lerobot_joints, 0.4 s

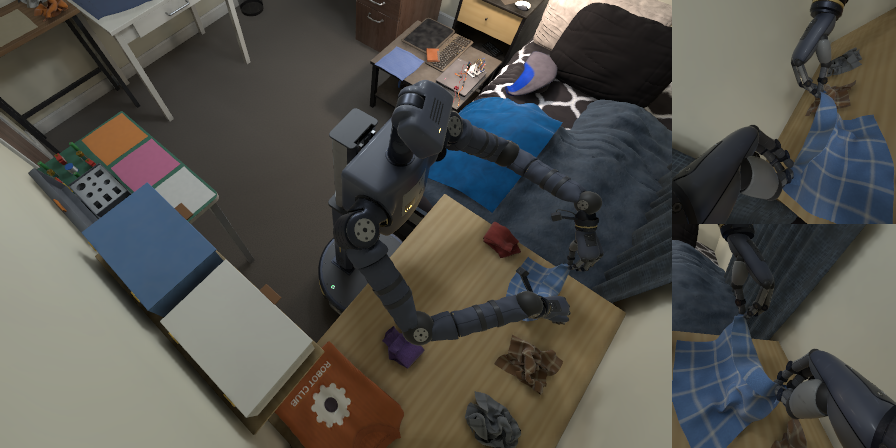R joints 59 16 -61 78 47 -52 12, 650 36 135, 15 14 -98, 73 65 21, 0, tips 20 50 121, 25 61 126, 5 50 122, -13 52 122, -28 53 109. L joints 45 38 -33 79 74 -60 -31, 652 231 135, 14 -15 -98, -69 69 -21, 0, tips 16 -42 122, 22 -56 126, 4 -55 125, -13 -50 122, -27 -52 109. Torso joints 720. Base. Camera 301 -566 1310, -29 33 -90, 79 62 -3
{"right_j1.pos": 58.7, "right_j2.pos": 16.2, "right_j3.pos": -61.3, "right_j4.pos": 78.5, "right_j5.pos": 47.3, "right_j6.pos": -52.0, "right_j7.pos": 12.0, "right_grip.pos": 0, "right_thumb_x.pos": 19.9, "right_thumb_y.pos": 50.2, "right_thumb_z.pos": 120.5, "right_index_x.pos": 25.5, "right_index_y.pos": 60.8, "right_index_z.pos": 126.4, "right_middle_x.pos": 4.5, "right_middle_y.pos": 50.3, "right_middle_z.pos": 122.1, "right_ring_x.pos": -12.7, "right_ring_y.pos": 51.7, "right_ring_z.pos": 121.6, "right_little_x.pos": -27.7, "right_little_y.pos": 53.4, "right_little_z.pos": 109.3, "left_j1.pos": 44.6, "left_j2.pos": 38.4, "left_j3.pos": -32.9, "left_j4.pos": 79.2, "left_j5.pos": 74.1, "left_j6.pos": -60.4, "left_j7.pos": -30.6, "left_grip.pos": 0, "left_thumb_x.pos": 15.7, "left_thumb_y.pos": -42.3, "left_thumb_z.pos": 122.4, "left_index_x.pos": 21.9, "left_index_y.pos": -56.3, "left_index_z.pos": 125.6, "left_middle_x.pos": 3.5, "left_middle_y.pos": -55.5, "left_middle_z.pos": 124.8, "left_ring_x.pos": -12.5, "left_ring_y.pos": -50.0, "left_ring_z.pos": 121.8, "left_little_x.pos": -27.3, "left_little_y.pos": -52.2, "left_little_z.pos": 109.4, "t1.pos": 719.6, "forward.pos": 0.0, "left.pos": 0.0, "turn_left.pos": 0.0}

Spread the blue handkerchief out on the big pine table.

{"right_j1.pos": 58.8, "right_j2.pos": 13.6, "right_j3.pos": -61.6, "right_j4.pos": 70.5, "right_j5.pos": 49.4, "right_j6.pos": -47.8, "right_j7.pos": 7.0, "right_grip.pos": 0, "right_thumb_x.pos": 19.1, "right_thumb_y.pos": 70.7, "right_thumb_z.pos": 107.8, "right_index_x.pos": 19.8, "right_index_y.pos": 38.8, "right_index_z.pos": 117.1, "right_middle_x.pos": 4.4, "right_middle_y.pos": 49.8, "right_middle_z.pos": 121.2, "right_ring_x.pos": -12.7, "right_ring_y.pos": 51.6, "right_ring_z.pos": 121.7, "right_little_x.pos": -27.6, "right_little_y.pos": 53.4, "right_little_z.pos": 109.3, "left_j1.pos": 46.3, "left_j2.pos": 34.8, "left_j3.pos": -33.6, "left_j4.pos": 71.3, "left_j5.pos": 74.3, "left_j6.pos": -58.7, "left_j7.pos": -35.7, "left_grip.pos": 0, "left_thumb_x.pos": 19.3, "left_thumb_y.pos": -68.6, "left_thumb_z.pos": 108.3, "left_index_x.pos": 19.7, "left_index_y.pos": -38.1, "left_index_z.pos": 117.3, "left_middle_x.pos": 4.3, "left_middle_y.pos": -46.8, "left_middle_z.pos": 120.6, "left_ring_x.pos": -12.6, "left_ring_y.pos": -50.0, "left_ring_z.pos": 121.8, "left_little_x.pos": -27.3, "left_little_y.pos": -52.2, "left_little_z.pos": 109.4, "t1.pos": 719.6, "forward.pos": 0.0, "left.pos": 0.0, "turn_left.pos": 0.0}
